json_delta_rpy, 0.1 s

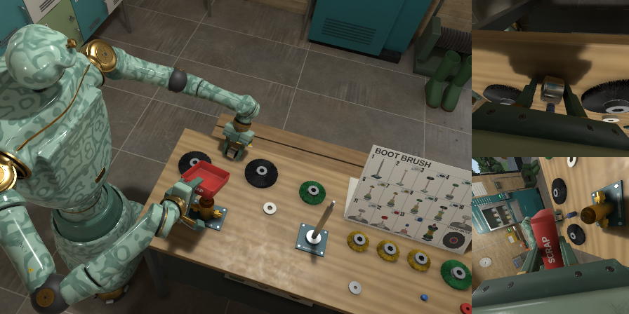R 509 -1 1036, 14 86 -49, -8 -48 -87, 34. L 524 313 798, -9 -46 -88, 98 -20 0, 50. Base. Camera 741 -519 1994, -13 56 -82, 95 31 6

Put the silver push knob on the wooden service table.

{"right": {"grip": 0.23}, "left": {"position": {"x": 0.0, "y": 1.3, "z": 11.1}, "rotation": {"roll": 0.4, "pitch": -3.1, "yaw": -2.5}, "grip": 0.68}}
